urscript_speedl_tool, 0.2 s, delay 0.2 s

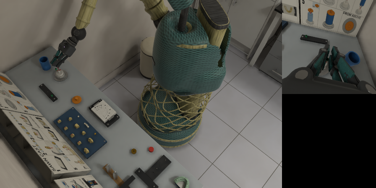R -472 1250 1072, -62 60 -50, -62 1 78, 9. Base. Camera 1361, 3 82 57, 100 -3 0

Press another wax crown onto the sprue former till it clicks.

speedl(in_tool([-0.015, 0.001, 0.011, 0.00, 0.00, 0.00]), a=5)
rq_move(241)
set_base([0.000, 0.000, 0.00])
